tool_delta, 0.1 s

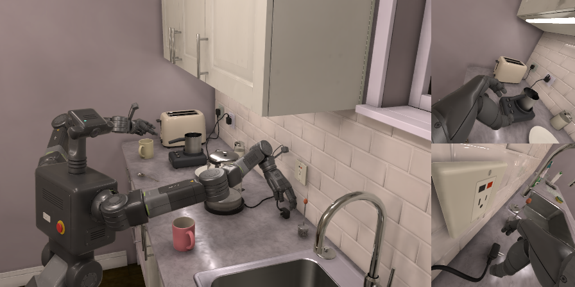R 276 728 1366, 18 98 9, 45 0 -89, 81, tips 15 -1 124, 24 95 126, 7 95 125, -10 41 65, -22 39 60. L -298 566 1777, 77 53 36, 38 8 -92, 49, tips 15 -15 124, 24 -79 126, 6 -79 126, -10 -41 66, -22 -39 60. Base. Camera 800, 0 33 94, 100 0 0

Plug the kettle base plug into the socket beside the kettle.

R498501507504505502490t500505500i500496500m500495500r500500500l500501500 L500500500500500500501t500500500i500499500m500500500l500500500 B500500500
